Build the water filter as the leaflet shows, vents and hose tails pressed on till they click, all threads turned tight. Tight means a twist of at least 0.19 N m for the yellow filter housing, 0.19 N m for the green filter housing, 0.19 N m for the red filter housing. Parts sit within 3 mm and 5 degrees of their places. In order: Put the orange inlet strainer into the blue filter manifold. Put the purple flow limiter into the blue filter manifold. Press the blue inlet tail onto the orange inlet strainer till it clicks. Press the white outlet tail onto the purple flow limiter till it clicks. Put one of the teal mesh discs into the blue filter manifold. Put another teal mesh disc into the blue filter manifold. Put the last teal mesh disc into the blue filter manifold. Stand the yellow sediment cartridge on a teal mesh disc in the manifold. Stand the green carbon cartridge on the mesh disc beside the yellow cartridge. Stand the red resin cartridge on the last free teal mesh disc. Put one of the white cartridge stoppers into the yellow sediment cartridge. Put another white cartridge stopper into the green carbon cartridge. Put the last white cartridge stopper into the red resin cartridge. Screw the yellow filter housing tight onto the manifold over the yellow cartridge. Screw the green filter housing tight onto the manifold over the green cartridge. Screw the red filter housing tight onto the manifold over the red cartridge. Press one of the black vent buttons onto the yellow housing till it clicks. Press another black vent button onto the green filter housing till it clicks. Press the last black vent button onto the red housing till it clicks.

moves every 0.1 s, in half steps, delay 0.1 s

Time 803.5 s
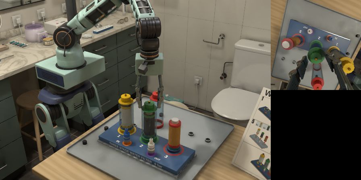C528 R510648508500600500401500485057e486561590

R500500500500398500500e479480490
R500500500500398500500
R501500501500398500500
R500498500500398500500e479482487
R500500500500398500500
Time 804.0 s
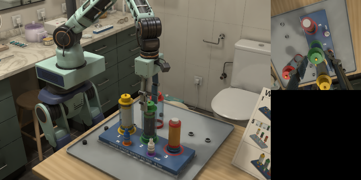C528 R510648508500600501456501410057e480555587

R500502500500396500500
R499500499500400500500
R499498499500398500500e480488488
R500498500500398500500
R501500501500398500500
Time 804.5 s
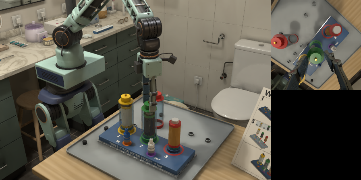C528 R510648508500600501540501408057e475552583

R500500500500404500472
R500502500500440500500
R500504500500484500500
R500502500500540500500e515506510
R500502500500582500500
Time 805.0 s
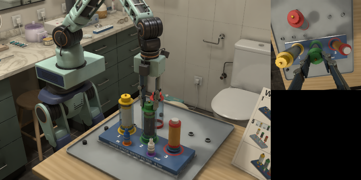C528 R510649508499600501587501450037e471550580

R500502500500600500500
R500502500500602500500
R500502500499604501500e526518519
R500502500499602501500
R500502500499602501500
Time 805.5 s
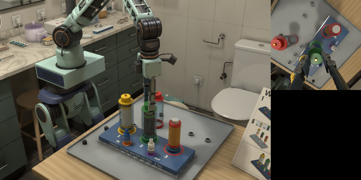C528 R510649508500600501518501402036e477553584

R500502500499604501500e528520518
R500502500499602501500
R500502500499602501500
R500502500499602501500e527524516
R501502501499602501500
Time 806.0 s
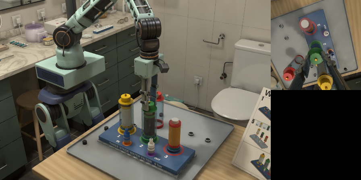C528 R510649508500600501429501429036e483558588

R501502501500602500500
R501502501500602500500e527526513
R501502501500604500500
R501502501500602500500
R501502501500602500500e521528508
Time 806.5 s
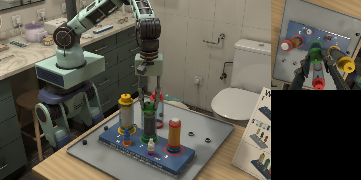C528 R510649508500600500402500517036e489564591

R501502501500602500500
R501502501500604500500
R501502501500604500500e521530505
R501502501500602500500
R501502501501602501500
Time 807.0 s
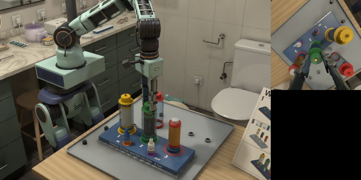C528 R510649508500600500458500591036e495571593

R501502501500602500500e516528502
R503502500500594500500
R503502500500560500500
hold
R503502500500504500500
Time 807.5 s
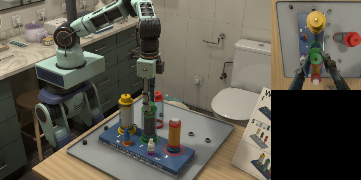C528 R510649508499600500538500592036e498577594

hold
hold
R503500500500498500520
R503498500500492500500
R500498500500454500500e496492498
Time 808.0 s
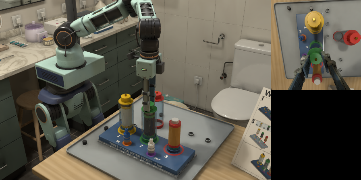C528 R510649508499600500540500592039e498577594

R496498498500414500500
R497500500501396501500
R499500499500396500500e486476494
R501500499500392500500
R500500500500392500500
